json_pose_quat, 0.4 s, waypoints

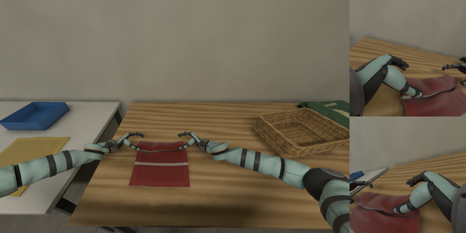R 564 -29 53, 2 91 -42, 100 -1 3, 68, tips 13 0 105, 17 80 107, 4 81 105. L 562 178 51, 3 -91 -42, -100 -2 -3, 70, tips 13 2 105, 18 -80 105, 4 -81 105. Base. Head 0 30. Camera 172 1 543, 77 0 -64, 0 -100 0
{"right": {"position": [0.564, -0.029, 0.053], "rotation": [0.368, -0.595, -0.599, -0.390], "gripper": 0.068, "thumb": [0.013, 0.000, 0.105], "index": [0.017, 0.080, 0.107], "middle": [0.004, 0.081, 0.105]}, "left": {"position": [0.562, 0.178, 0.051], "rotation": [0.367, 0.595, -0.598, 0.393], "gripper": 0.070, "thumb": [0.013, 0.002, 0.105], "index": [0.018, -0.080, 0.105], "middle": [0.004, -0.081, 0.105]}, "base": [0.000, 0.000, 0.000], "head": [-0.001, 0.523]}

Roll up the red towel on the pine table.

{"right": {"position": [0.564, -0.029, 0.033], "rotation": [0.368, -0.596, -0.598, -0.391], "gripper": 0.069, "thumb": [0.013, -0.002, 0.105], "index": [0.017, 0.083, 0.105], "middle": [0.004, 0.079, 0.105]}, "left": {"position": [0.562, 0.178, 0.031], "rotation": [0.367, 0.595, -0.597, 0.394], "gripper": 0.063, "thumb": [0.013, -0.003, 0.105], "index": [0.018, -0.076, 0.106], "middle": [0.004, -0.078, 0.105]}, "head": [-0.001, 0.525]}
